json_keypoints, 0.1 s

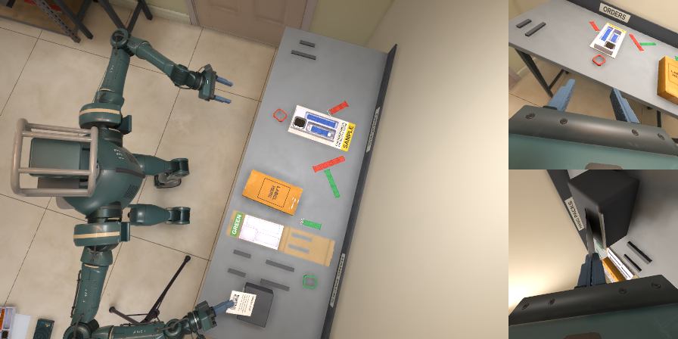R 475 -499 123, 90 28 -34, -39 15 -91, 0. L 517 323 152, 81 -12 -57, -13 -99 1, 66. Base. Camera 585 -208 1243, 1 18 -98, 100 -7 0
{"right": {"points": [367.3, -531.8, 163.2, 479.2, -500.1, 132.0, 471.4, -497.1, 113.5]}, "left": {"points": [419.3, 337.0, 220.0, 511.2, 280.4, 152.3, 522.8, 365.4, 151.2]}, "base": [0.0, 0.0, 0.000]}

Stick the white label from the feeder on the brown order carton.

{"right": {"points": [367.2, -498.5, 185.7, 479.0, -467.1, 153.9, 471.2, -464.1, 135.7]}, "left": {"points": [419.4, 337.0, 219.9, 511.3, 280.4, 152.2, 522.8, 365.4, 151.1]}, "base": [0.1, 0.0, 0.000]}
